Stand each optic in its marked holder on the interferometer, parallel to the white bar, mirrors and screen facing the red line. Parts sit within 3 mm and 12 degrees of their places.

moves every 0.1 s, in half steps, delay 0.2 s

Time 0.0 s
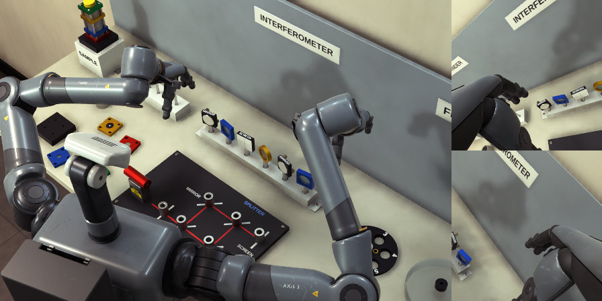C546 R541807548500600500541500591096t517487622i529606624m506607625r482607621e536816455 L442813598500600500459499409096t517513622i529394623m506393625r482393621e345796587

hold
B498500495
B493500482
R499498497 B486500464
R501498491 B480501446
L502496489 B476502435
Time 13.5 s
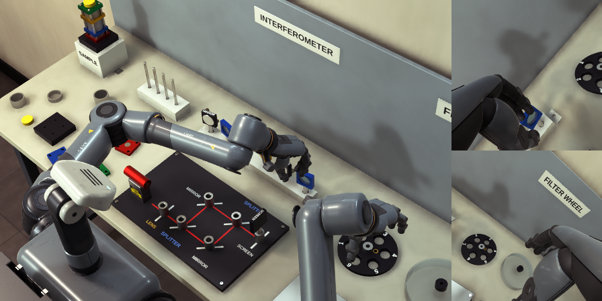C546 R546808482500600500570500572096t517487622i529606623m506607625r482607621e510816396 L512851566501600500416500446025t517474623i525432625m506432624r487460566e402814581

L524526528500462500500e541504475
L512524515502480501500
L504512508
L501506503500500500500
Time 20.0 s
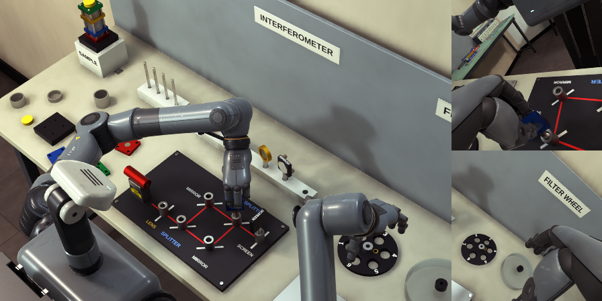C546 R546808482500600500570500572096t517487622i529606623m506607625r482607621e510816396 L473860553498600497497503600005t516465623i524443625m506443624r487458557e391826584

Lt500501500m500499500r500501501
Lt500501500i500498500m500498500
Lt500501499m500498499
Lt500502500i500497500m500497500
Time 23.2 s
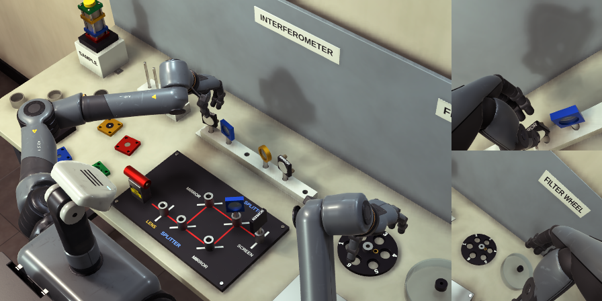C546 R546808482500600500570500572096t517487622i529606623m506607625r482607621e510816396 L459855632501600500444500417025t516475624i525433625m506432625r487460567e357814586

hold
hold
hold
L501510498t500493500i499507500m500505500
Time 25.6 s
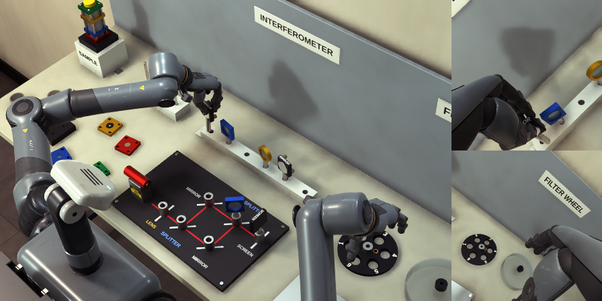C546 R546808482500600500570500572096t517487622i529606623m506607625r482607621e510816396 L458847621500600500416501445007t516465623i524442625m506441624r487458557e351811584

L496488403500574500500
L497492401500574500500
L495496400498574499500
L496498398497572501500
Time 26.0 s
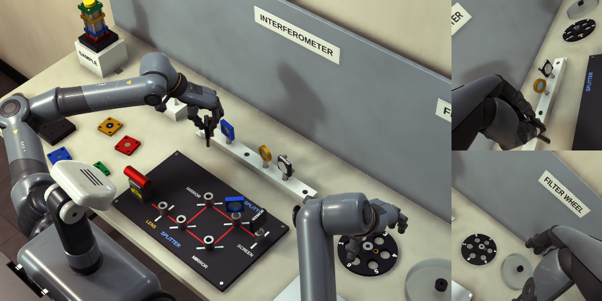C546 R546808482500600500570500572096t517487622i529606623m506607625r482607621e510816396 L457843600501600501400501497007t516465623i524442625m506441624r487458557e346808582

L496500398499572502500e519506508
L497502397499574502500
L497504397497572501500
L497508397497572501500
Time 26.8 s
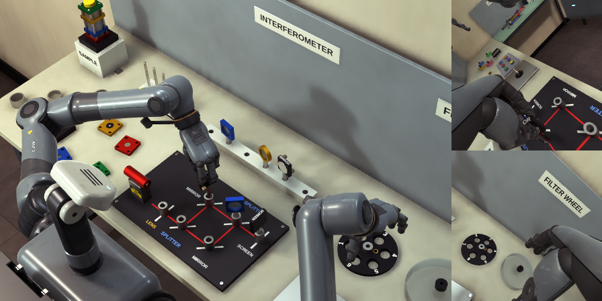C546 R546808482500600500570500572096t517487622i529606623m506607625r482607621e510816396 L454844557501600499450501587007t516465623i524442625m506441624r487458557e357813586

L497522418498558499500e563522504
L498522443500538500500
L498520467500518500500
L496514485
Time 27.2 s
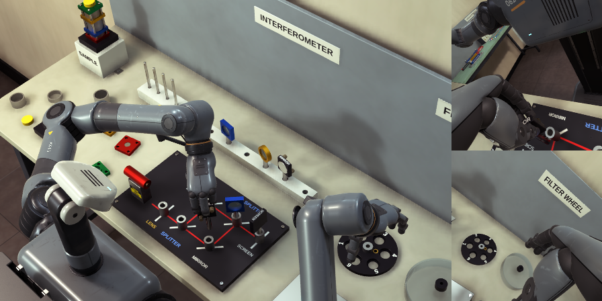C546 R546808482500600500570500572096t517487622i529606623m506607625r482607621e510816396 L454849538501600498494502600007t516465623i524442625m506441624r487458557e371819587

L497508493t507466484i498520491m500516491r500499499
hold
hold
hold
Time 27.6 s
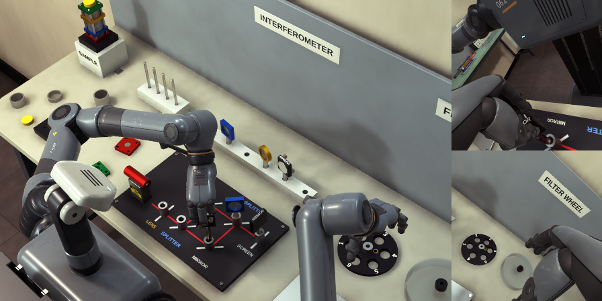C546 R546808482500600500570500572096t517487622i529606623m506607625r482607621e510816396 L453851535500600498498502600007t516465623i524442625m506441624r486457556e374820587

L502500501498500503500
L503502502496496507500
L502506501496496507500
L500510500
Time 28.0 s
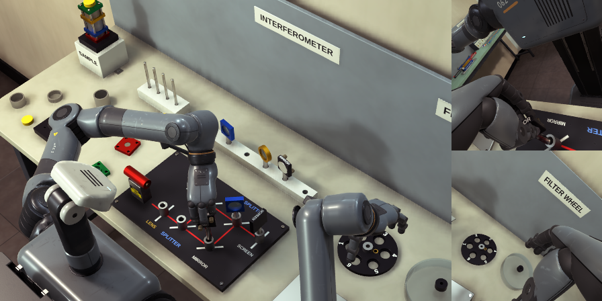C546 R546808482500600500570500572096t517487622i529606623m506607625r482607621e510816396 L454852535499600497497503600007t516465623i524442625m506441624r486457556e375821587

L500510500
L500510500
L500510500
L500510500
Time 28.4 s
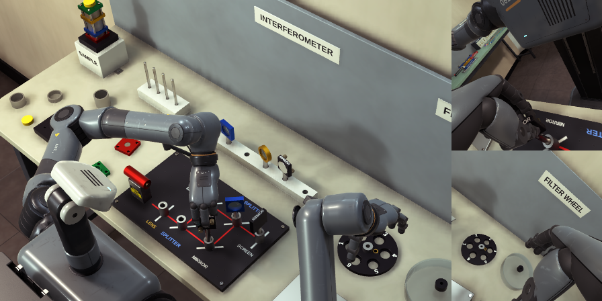C546 R546808482500600500570500572096t517487622i529606623m506607625r482607621e510816396 L454854535496600495496505600007t516465623i524442625m506441624r486457556e375822587

L500512500
L500512500
L500510500
L500510500
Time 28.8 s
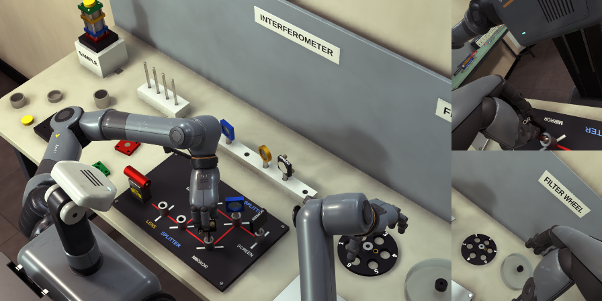C546 R546808482500600500570500572096t517487622i529606623m506607625r482607621e510816396 L454856536496600495496505600007t516465623i524442625m506441624r486457556e375823587

L500510500
L500510500
L500510500
L500510500t504478492i499512495m500510495
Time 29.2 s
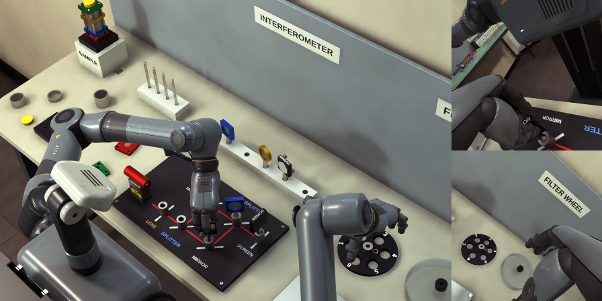C546 R546808482500600500570500572096t517487622i529606623m506607625r482607621e510816396 L454859536496600495496505600007t516465623i524442625m506441624r486457556e375824587

L500508500t501496499i500502499m500502499
Lt500501500i500499500m500499500
Lt500501500i500499500m500499500
Lt500501500i500498500m500498500
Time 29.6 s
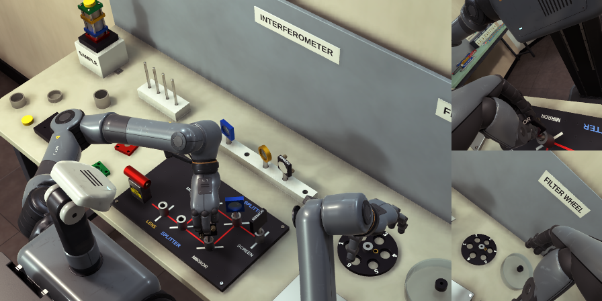C546 R546807482500600500570500572096t517487622i529606623m506607625r482607621e510816396 L454860536497600495496505600009t517467624i525441625m506441624r486457556e375825587

Lt500502500i500498500m500498500
Lt500507500i501492500m500492500r500501503
L498498499m500493500r500502506
L498492499t500504500i500495500m500496500r500502507
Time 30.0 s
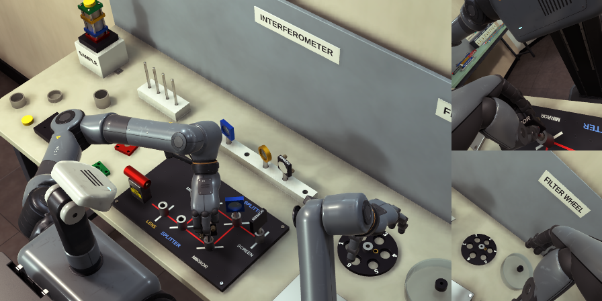C546 R546808482500600500570500572096t517487622i529606623m506607625r482607621e510816396 L454861536496600495496505600014t516469624i525438625m506438624r486457556e375825587

L500484500r500501506
L500472500r500501504
L501464506500494500500r500500503
L504462522500474500500e477472502
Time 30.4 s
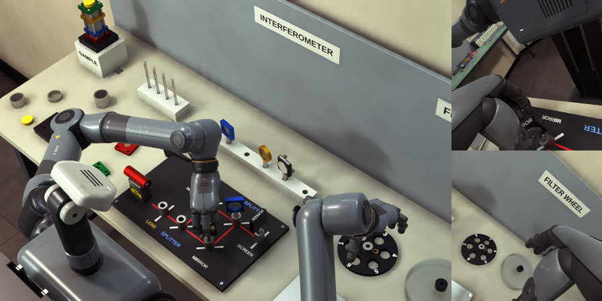C546 R546808482500600500570500572096t517487622i529606623m506607625r482607621e510816396 L454858535496600495496505600026t516474624i525432625m506432624r487460564e375825587

L506468545501452498500r500500501
L508478571501436498500
L510486589501426498500
L515490599503424499500
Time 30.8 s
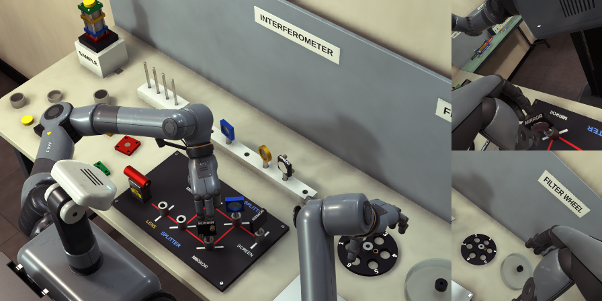C546 R546808482500600500570500572096t517487622i529606623m506607625r482607621e510816396 L455851542498600495472504596026t516474624i525432625m506432624r487460566e369820587

L517494601503426499500e443468488
R501500498 L517496603503426499500
L517498603503426499500
L518500606502426501500
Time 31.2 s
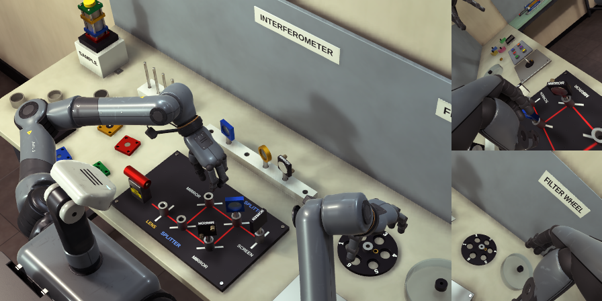C546 R546808482500600500570500572096t517487622i529606623m506607625r482607621e510816396 L458849563500600496425503566026t516474624i525432625m506432624r487460567e355814586

L518504609502426501500
L519506607503428499500
L519508607503428499500
L518510606502426501500
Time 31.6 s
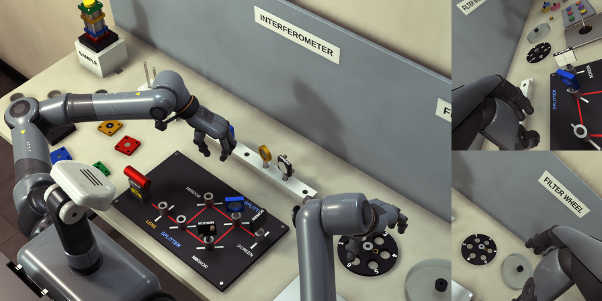C546 R546807482500600500570500572096t517487622i529606623m506607625r482607621e510816396 L463850586501600498401501517026t516474624i525432625m506432624r487460567e350811584

L518514606502426501500
L518520602503430502500
L516524591503438502500
L513524567502456501500
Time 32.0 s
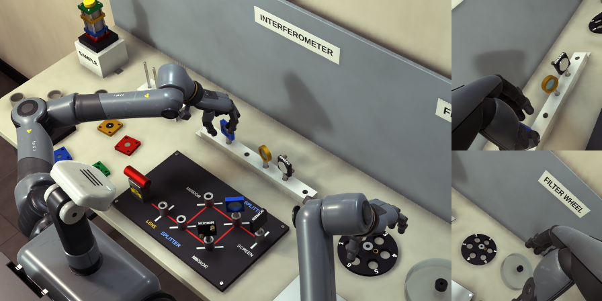C546 R546807482500600500570500572096t517487622i529606623m506607625r482607621e510816396 L466852609501600499407501463026t516474624i525432625m506432624r487460567e354812585

L508522542502474501500e524506504
L504516519
L503508507
L500506500
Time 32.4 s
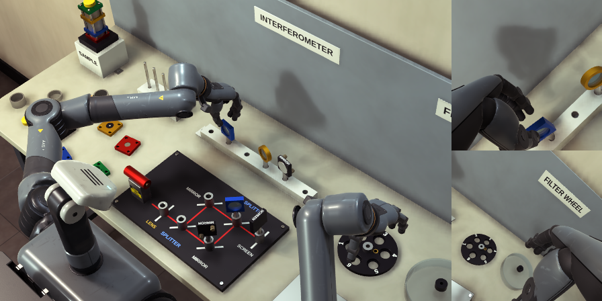C546 R546808482500600500570500572096t517487622i529606623m506607625r482607621e510816396 L469857622500600500421500439026t516474624i525432625m506432624r487460567e361815587

L500502500500498500500
hold
hold
L501508498t501496500i500505500m500503500
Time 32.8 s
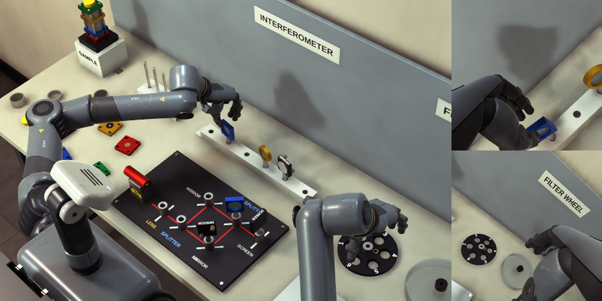C546 R546808482500600500570500572096t517487622i529606623m506607625r482607621e510816396 L469857623500600500421500438026t516474624i525432625m506432624r487460567e361815587

L501518498t501494500i499506500m500505500
L499526497t500495500i499507500m500505500
L500524500t500495500i499507499m500505500
L500520500t500496500i499507499m500505500
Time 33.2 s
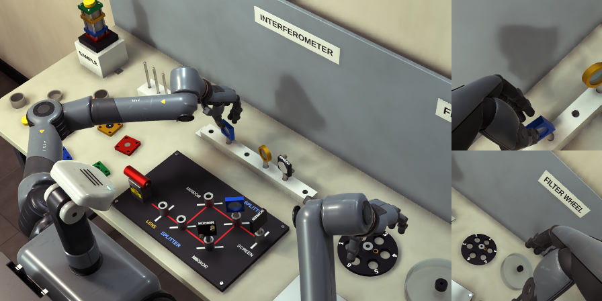C546 R546808482500600500570500572096t517487622i529606623m506607625r482607621e510816396 L469860622500600500421500438017t517470624i525437625m506436624r487460567e361816587

L500514500t500495500i499506500m500505500
Lt500500499i500499500m500505500
Lt501493498i500503499m500502499
Lt502479493i499510496m500508496r500500498
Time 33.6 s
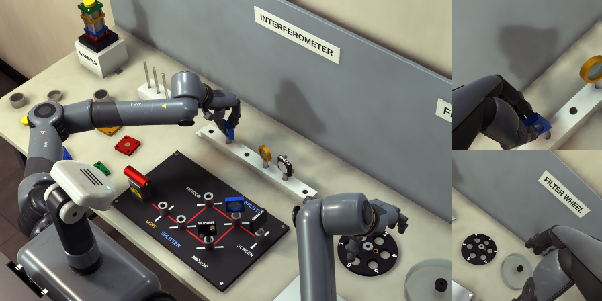C546 R546808482500600500570500572096t517487622i529606623m506607625r482607621e510816396 L469863622500600500421500438009t517468624i524443625m506441625r487460567e361818587

Lt504467486i499517493m500513493r500500497
L500492500t505465483i498519491m500515491r500500497
L500482500i498520491m500516491r500500497
L500464500r500500497
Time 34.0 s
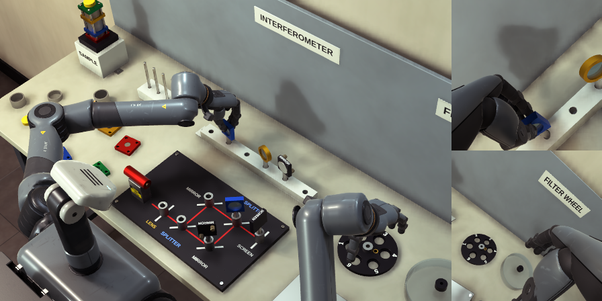C546 R546808482500600500570500572096t517487622i529606623m506607625r482607621e510816396 L469864622500600500421500438006t516465623i524443625m506442624r487460564e361818587

L498450496500504500500r500500497
L492448483500524500500r500500497
L484454467501546498500
L475464447501562498500t505467484r500499497
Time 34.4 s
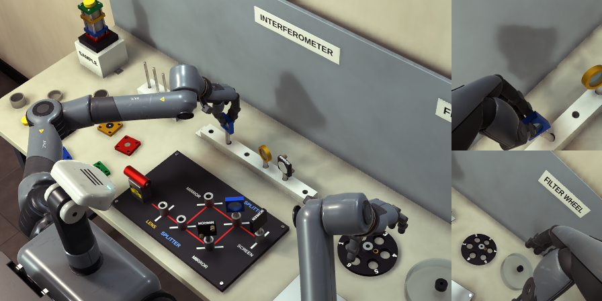C546 R546808482500600500570500572096t517487622i529606623m506607625r482607621e510816396 L469856622500600500419500441006t516464623i524443625m506442624r487460561e361816587

L468472433500574500500
L464478420500578500500e462482489
L462482417500578500500r500499499e471480490
L463486415500578500500
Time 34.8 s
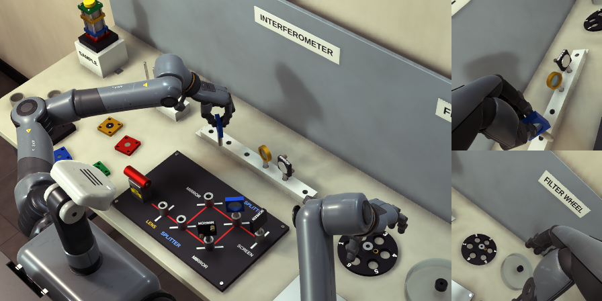C546 R546807482500600500570500572096t517487622i529606623m506607625r482607621e510816396 L463849610501600500401501485006t516465623i524443625m506442624r487459557e354812585

L463488412499578502500
L461492411499578502500
L460496410497578501500
L460498410497578501500
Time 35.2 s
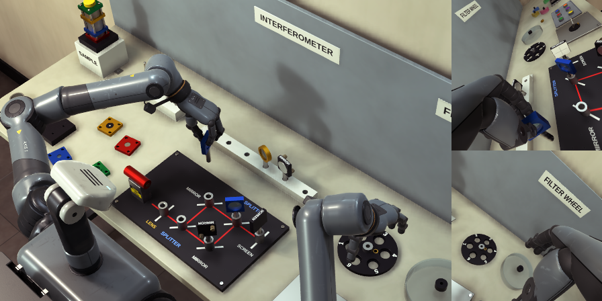C546 R546808482500600500570500572096t517487622i529606623m506607625r482607621e510816396 L455846591501600501409501541006t516465623i524443625m506442624r487458557e348809583

L461500408499578502500
L461504411499576502500
L461510411498576503500e522510507
L462514417498572503500
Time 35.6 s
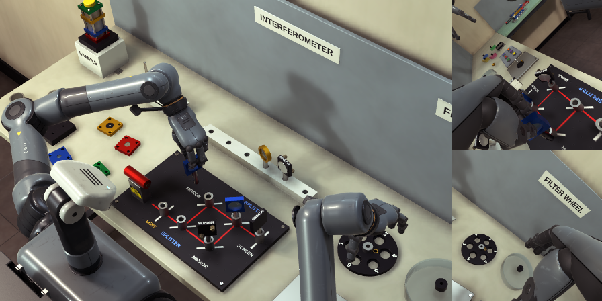C546 R546807482500600500570500572096t517487622i529606623m506607625r482607621e510816396 L446845572502600500446501584006t516465623i524443625m506442624r487458557e349811584

L467518427499564502500
L477520448499542502500
L486520467499522502500
L494516484499510502500
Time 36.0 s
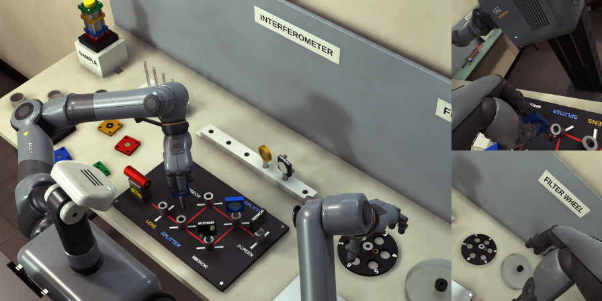C546 R546808482500600500570500572096t517487622i529606623m506607625r482607621e510816396 L439848556501600498492502600006t516465623i524443625m506442624r487458557e353814585

L498508496
L500504500
hold
hold
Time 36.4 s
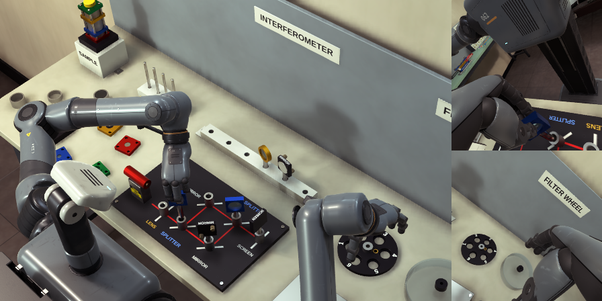C546 R546808482500600500570500572096t517487622i529606623m506607625r482607621e510816396 L438851553500600498499502600006t516465623i524443625m506442624r487458557e355816585

hold
L500500500499498502500
L500504500498496503500
L500508500498496503500
L500510500
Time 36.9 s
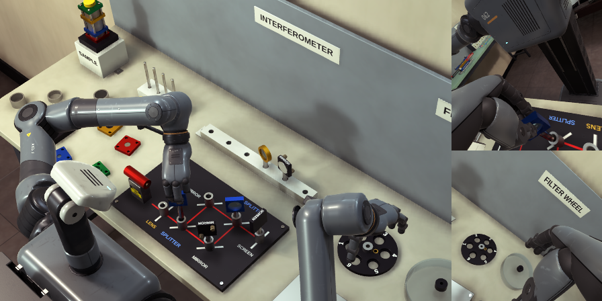C546 R546808482500600500570500572096t517487622i529606623m506607625r482607621e510816396 L438852553499600497497503600006t516465623i524443625m506442624r487458557e355816586

L498510499
L499510497
L500510500
L500510500
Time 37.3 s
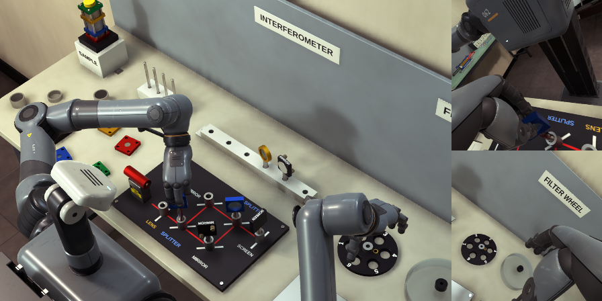C546 R546808482500600500570500572096t517487622i529606623m506607625r482607621e510816396 L438854553498600496496503600006t516465623i524443625m506442624r487458557e355817585

L500510500
L500512500
L500512500
L500510500t506467484i498521490r500499500
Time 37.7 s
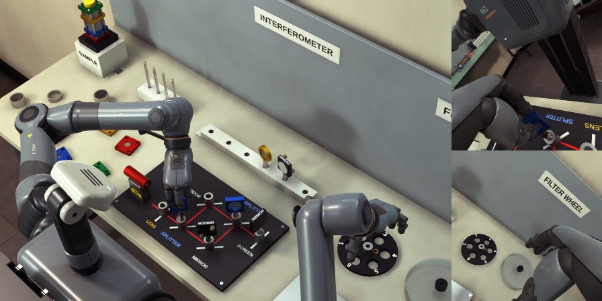C546 R546808482500600500570500572096t517487622i529606623m506607625r482607621e510816396 L438856553498600497496503600006t516465623i524443625m506442624r487458557e355818585

L500510500
L500510500
L498510499
L498510499t504476491i499515494m500511495
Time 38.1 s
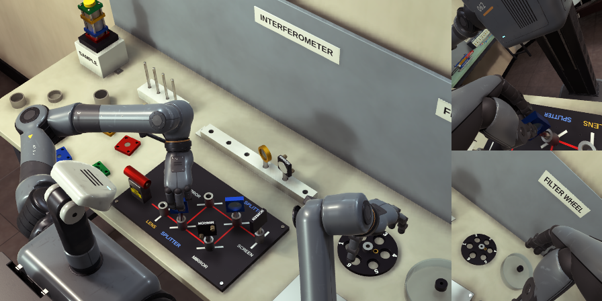C546 R546808482500600500570500572096t517487622i529606623m506607625r482607621e510816396 L438859553498600497496503600006t517465623i524443625m506442624r486457557e355819585

L500508500t501493498i500505499m500503499
Lt500501500i500499500m500499500
L500502500t500501500i500499500m500499500
Lt500501500i500498500m500498500
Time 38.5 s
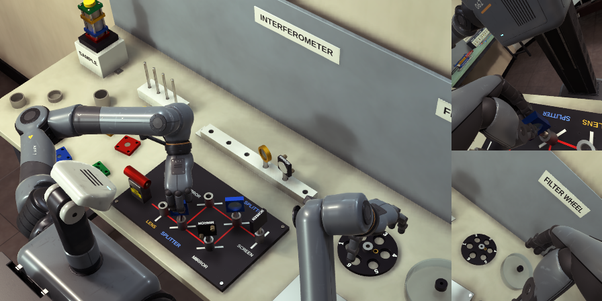C546 R546808482500600500570500572096t517487622i529606623m506607625r482607621e510816396 L438861553498600497496503600007t517466624i524442625m506442625r486457557e354820585

Lt500501500i500498500m500498500
Lt500505499i501493499m500494499r500501502
Lt500507500i501492500m500493500r500501505
Li501494500r500501505
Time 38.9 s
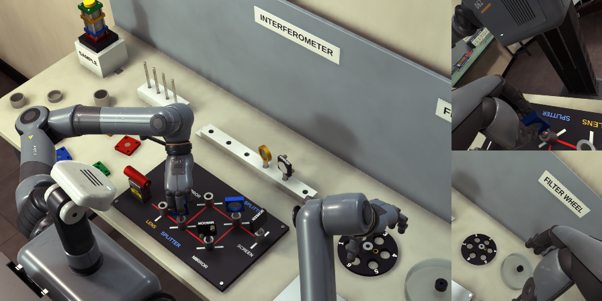C546 R546808482500600500570500572096t517487622i529606623m506607625r482607621e510816396 L438861553498600497496503600012t517468624i525439625m506439625r486457557e354820585

Lr500501505
Lt500501500r500501505
Lr500501504
hold
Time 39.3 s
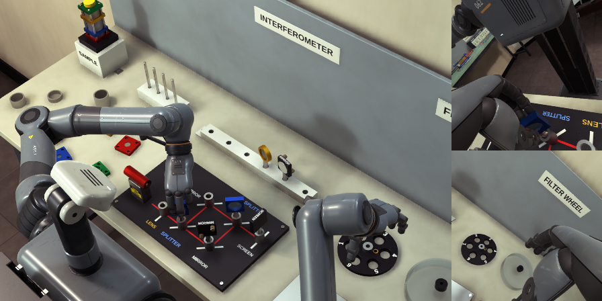C546 R546808482500600500570500572096t517487622i529606623m506607625r482607621e510816396 L438861553498600497496503600025t516474624i525432625m506433625r487459563e354820585

L500498500
L500492500r500500501
L500484500
L500472500e502484501
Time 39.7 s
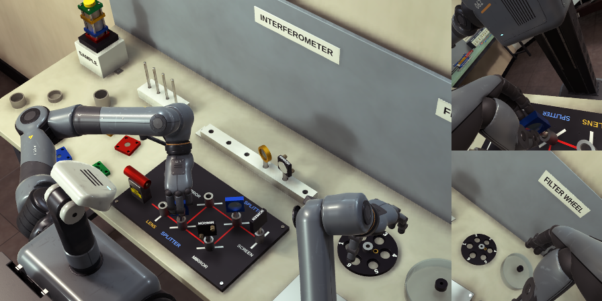C546 R546808482500600500570500572096t517487622i529606623m506607625r482607621e510816396 L438861553498600497496503600025t516474623i525432625m506433625r487459566e354820585

L503462502500494500500e500480500
L515462513500472500500e491480499
L533468527500448500500e480480494
L550476544500430500500e480478494
